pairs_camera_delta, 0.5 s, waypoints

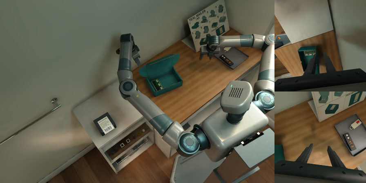R 529 -260 1705, 8 27 96, 100 -5 -7, 64. L 6 -206 1587, 27 45 85, -46 -72 53, 30. Base. Camera 1455, -9 -54 -84

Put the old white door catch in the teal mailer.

R: position x=+153 y=-106 z=+58 rotation rx=+3.0 ry=+17.9 rz=+26.3 | L: position x=-1 y=+1 z=+0 rotation rx=+0.1 ry=+0.0 rz=-0.1 | base forward=+0 left=+0 turn_left=+0.0
